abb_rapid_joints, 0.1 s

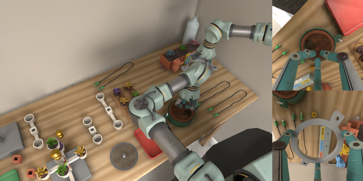R joints 107 20 -123 66 -89 87 -148, 618 -179 155, 0 0 -100, 94 -35 0, 136, tips 0 -78 147, 66 38 147, -64 37 148. L joints 81 14 -83 98 -138 118 135, 467 4 104, 0 0 -100, -3 100 0, 13, tips 0 16 144, 12 -7 143, -12 -7 143. Torso joints 368. Base. Camera 94 461 918, 54 -27 -80, -41 -91 3
T_ROB_R: MoveAbsJ [107.5,20.3,-123.2,66.1,-88.7,87.3,-148.3], vmax, fine, tool0;
T_ROB_R: g_MoveTo 136.0;
T_ROB_R: Set_thumb [0.0,-78.5,147.3];
T_ROB_R: Set_index [65.5,37.6,147.1];
T_ROB_R: Set_middle [-64.0,37.2,147.5];
T_ROB_L: MoveAbsJ [80.9,14.0,-82.9,98.2,-138.4,118.1,134.8], vmax, fine, tool0;
T_ROB_L: g_MoveTo 13.2;
T_ROB_L: Set_thumb [0.0,16.0,143.9];
T_ROB_L: Set_index [11.8,-6.9,143.0];
T_ROB_L: Set_middle [-12.3,-6.9,143.0];
Set_torso [367.5];
Set_base [0.0,0.0,0.0];

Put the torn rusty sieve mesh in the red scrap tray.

T_ROB_R: g_MoveTo 121.5;
T_ROB_R: Set_thumb [2.0,-55.4,151.3];
T_ROB_R: Set_index [36.2,18.2,150.1];
T_ROB_R: Set_middle [-36.6,21.8,151.3];
T_ROB_L: MoveAbsJ [78.9,14.0,-83.6,97.9,-139.6,116.5,135.3], vmax, fine, tool0;
T_ROB_L: g_MoveTo 28.3;
T_ROB_L: Set_thumb [0.0,22.6,146.0];
T_ROB_L: Set_index [19.6,-11.5,146.3];
T_ROB_L: Set_middle [-19.2,-11.7,146.4];
